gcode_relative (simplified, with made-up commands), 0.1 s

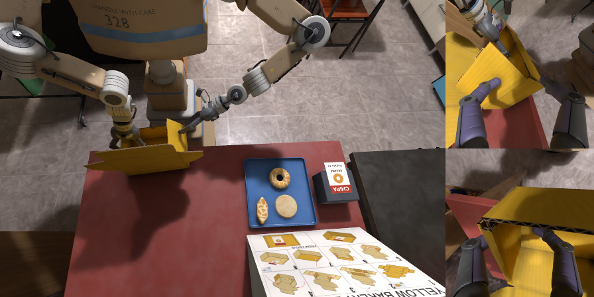R 410 -100 25, 30 -17 -94, -4 98 -20, 44, tips 0 -31 146, 0 30 146. L 336 120 95, 22 -81 -54, -78 19 -60, 69, tips 0 44 146, 0 -42 146. Base. Camera 713 211 800, -37 6 -93, 5 100 5

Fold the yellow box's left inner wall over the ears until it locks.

T1 G91 G1 X0.0 Y0.0 Z0.0 A0.0 B0.0 C0.0 S74.2
T2 G91 G1 X1.2 Y-2.3 Z-1.2 A6.4 B-0.7 C-1.1 S75.5
T2 M100 (index) 0.0 -2.5 0.5
